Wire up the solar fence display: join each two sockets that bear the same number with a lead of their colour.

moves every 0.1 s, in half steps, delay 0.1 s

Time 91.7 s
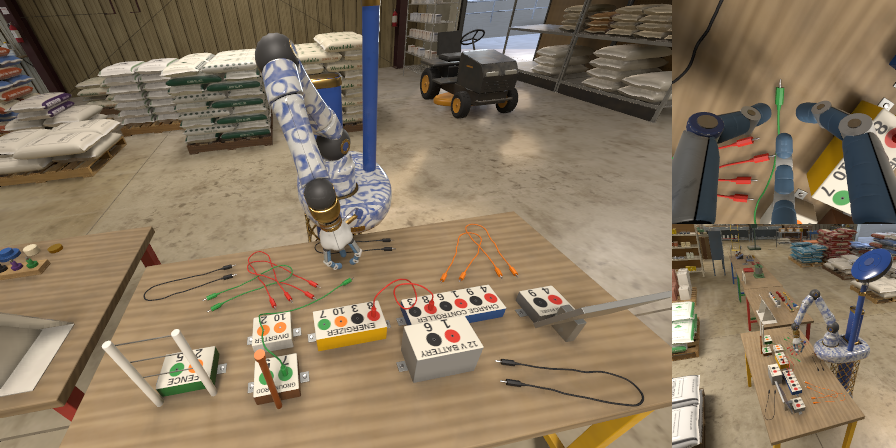C537 R498645408522596516511513402029t500478646i519511647m481511647e464520445

R486494488551566479500
R486502488556562484500
R488516490559558488500
R488536488559554490500
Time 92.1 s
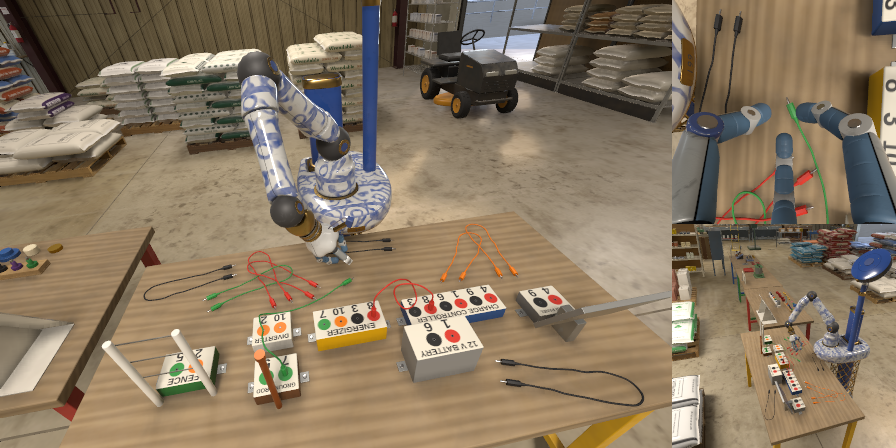C537 R496641406548582532470549418029t500478646i519511647m481511647e453529439

R488558488554544493500
R490576490544532495500e467598447
R493576495530522497500e475588458
R496566499516512499500e485566472
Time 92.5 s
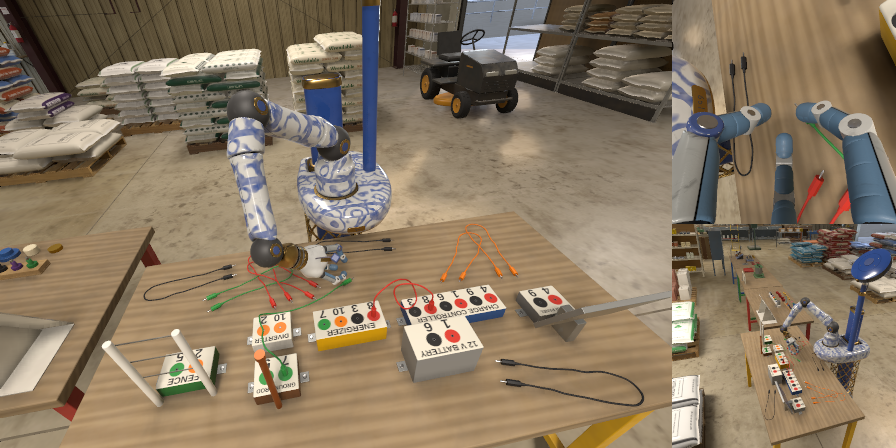C537 R495652404564564543452577457029t500478646i519511647m481512647e446548427

R498548500506504501500
R500530500
R500514498
R500506500
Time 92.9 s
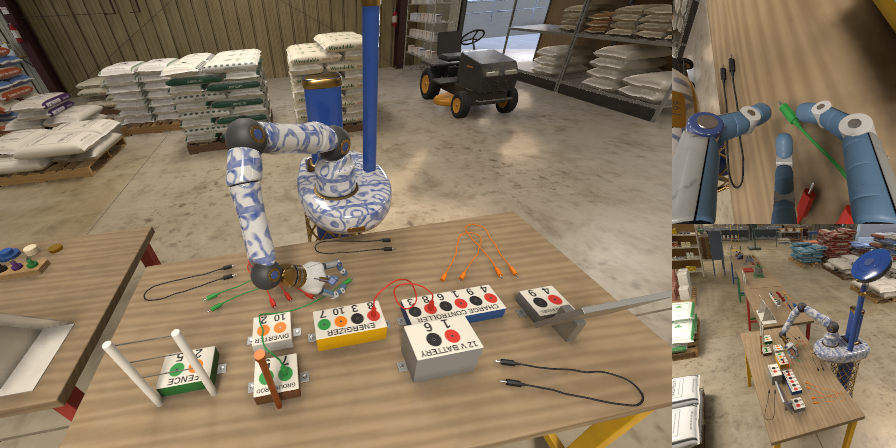C537 R494663404567559545451580467029t500478646i519511647m481512647e444559423

hold
hold
hold
R506506513
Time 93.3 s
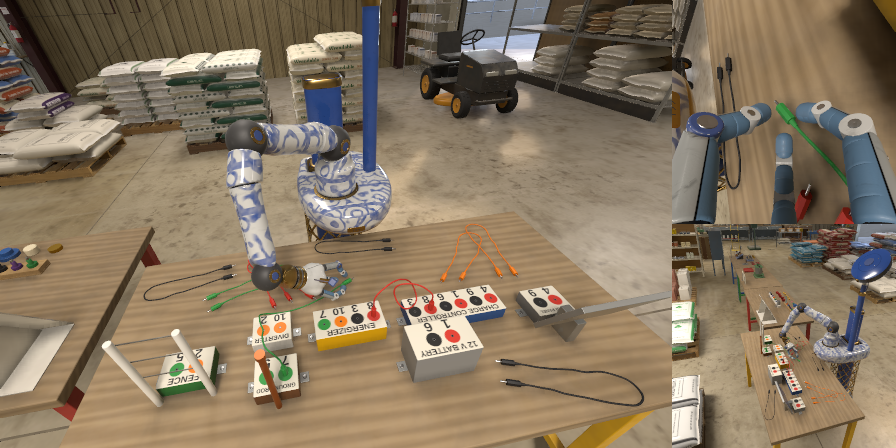C537 R494664404567560544451580466029t500478646i519511647m481512647e444560423

R512514524500498502500
R515522526
R511524518500498502500
R508522511500498500500
